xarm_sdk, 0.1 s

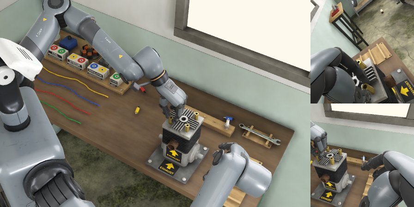R 514 -277 280, -27 49 -83, 88 48 0, 71, tips 16 -13 122, 29 105 124, 6 44 75, -13 40 66. L 524 -16 217, 0 0 -100, -56 83 0, 2, tips 16 -33 124, 25 -58 125, 6 -45 64, -14 -43 56. Base. Camera 13 -780 1219, 35 60 -72, 87 -48 2
right.set_servo_cartesian([514.1, -276.5, 279.6, -179.8, -34.3, 118.6])
right.set_gripper_position(629)
right.move_thumb(16.4, -13.2, 121.7)
right.move_index(29.0, 105.1, 123.8)
right.move_middle(5.6, 43.7, 74.9)
right.move_ring(-13.1, 40.2, 66.3)
left.set_servo_cartesian([523.7, -15.8, 216.6, -179.9, 0.1, -146.0])
left.set_gripper_position(16)
left.move_thumb(15.8, -33.2, 123.8)
left.move_index(24.5, -58.3, 124.7)
left.move_middle(5.6, -44.8, 63.6)
left.move_ring(-13.5, -42.6, 56.4)
base.move(0.0, 0.0, 0.0)

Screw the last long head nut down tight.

right.set_servo_cartesian([514.2, -276.5, 279.5, -179.9, -34.3, 118.6])
right.set_gripper_position(626)
right.move_thumb(16.5, -13.3, 122.1)
right.move_index(28.6, 105.3, 123.9)
right.move_middle(5.6, 43.7, 75.0)
right.move_ring(-13.3, 40.2, 66.4)
left.set_servo_cartesian([523.9, -16.1, 216.6, -179.9, 0.0, -146.1])
left.set_gripper_position(28)
left.move_thumb(15.9, -32.3, 123.8)
left.move_index(24.5, -60.1, 124.7)
left.move_middle(5.6, -44.5, 64.1)
left.move_ring(-13.4, -42.6, 56.3)
base.move(-0.1, 0.0, 0.0)
